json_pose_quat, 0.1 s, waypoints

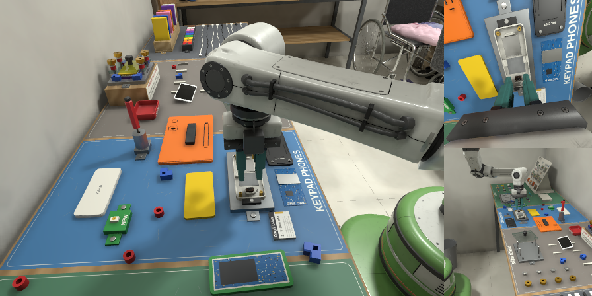R 616 93 856, 0 0 -100, -100 -1 0, 23. Base. Camera 660 476 1208, 1 -79 -61, -100 1 -4
{"arm": {"position": [0.616, 0.093, 0.856], "rotation": [0.000, -0.712, 0.702, 0.001], "gripper": 0.023}, "base": [0.000, 0.000, 0.000]}

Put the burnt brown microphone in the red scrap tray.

{"arm": {"position": [0.616, 0.093, 0.837], "rotation": [-0.001, -0.710, 0.705, -0.002]}}
